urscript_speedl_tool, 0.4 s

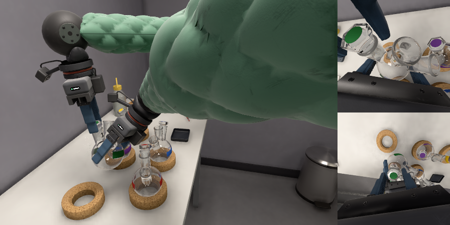R -189 225 453, 10 99 0, -16 1 99, 43. L -173 326 464, -65 75 -12, 28 39 88, 84. Camera 463, -1 41 91, 100 3 0

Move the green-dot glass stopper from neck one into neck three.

speedl(in_tool([-0.001, -0.002, 0.000, 0.00, 0.00, 0.00]), a=5) # right
rq_move(230) # right
speedl(in_tool([0.000, 0.000, -0.001, 0.00, 0.00, 0.00]), a=5) # left
rq_move(101) # left
